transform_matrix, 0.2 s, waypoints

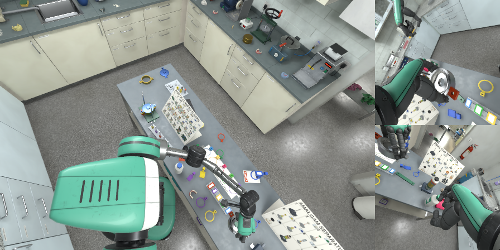R 467 -401 320, 0 0 -100, 92 39 0, 15, tips 17 26 106, 17 68 108, 6 44 74, -10 40 66, -22 39 60. L 501 -124 275, 14 0 -99, 6 100 1, 79, tips 15 0 126, 23 -95 127, 6 -93 125, -10 -42 56, -22 -41 51. Base. Camera 159 -63 1214, 11 45 -88, 99 -3 10
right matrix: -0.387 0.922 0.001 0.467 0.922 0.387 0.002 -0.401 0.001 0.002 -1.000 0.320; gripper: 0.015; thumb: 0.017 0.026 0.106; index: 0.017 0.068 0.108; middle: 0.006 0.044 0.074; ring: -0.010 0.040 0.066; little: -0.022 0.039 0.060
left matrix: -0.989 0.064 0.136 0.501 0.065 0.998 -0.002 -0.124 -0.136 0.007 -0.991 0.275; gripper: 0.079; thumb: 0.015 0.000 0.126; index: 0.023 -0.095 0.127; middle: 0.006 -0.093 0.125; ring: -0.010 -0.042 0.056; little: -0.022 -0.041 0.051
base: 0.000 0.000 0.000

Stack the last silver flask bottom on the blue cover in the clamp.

right matrix: -0.387 0.922 0.002 0.466 0.922 0.387 0.000 -0.400 -0.001 0.002 -1.000 0.321; gripper: 0.016; ring: -0.010 0.040 0.065; little: -0.021 0.039 0.060
left matrix: -0.989 0.064 0.137 0.500 0.065 0.998 -0.004 -0.124 -0.137 0.005 -0.991 0.277; gripper: 0.064; thumb: 0.015 -0.018 0.127; index: 0.023 -0.090 0.128; middle: 0.006 -0.080 0.124; little: -0.021 -0.041 0.051
base: -0.004 0.012 0.096
